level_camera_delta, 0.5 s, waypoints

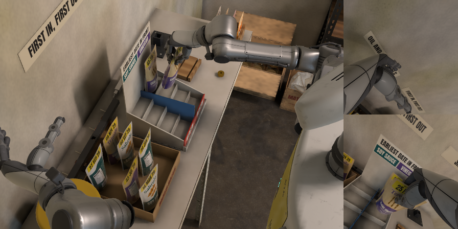R 10 1037 1034, -24 97 9, -91 -26 33, 1, tips 17 39 135, 25 57 136, 7 56 136, -12 52 132. L -272 655 471, -9 -2 100, 97 -24 8, 104, tips 9 10 133, 25 -112 135, 7 -113 135, -11 -113 131. Base. Camera 1294, 0 79 61, 100 0 0

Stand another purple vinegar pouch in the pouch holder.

R496532499500496501499t501510497i499495498m500497499r500500499 L500500500500500500500 B500500500
